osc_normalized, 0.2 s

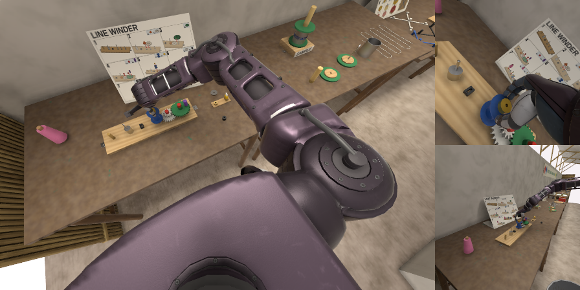R 592 16 97, 0 1 -100, 100 10 0, 40, tips 11 13 104, 19 65 105, 4 66 105, -9 34 50, -18 34 45. Base. Head -30 66. Camera 103 -31 631, 35 -20 -91, -50 -87 0

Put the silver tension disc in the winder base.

[0.005, -0.012, -0.003, 0.000, 0.000, 0.000, 0.09, 0.003, 0.007, 0.000, 0.000, 0.000, 0.000, -0.002, -0.019, 0.001, 0.000, 0.001, -0.006, -0.001, 0.000, -0.006, 0.000, 0.000, 0.000, 0.000, 0.000]
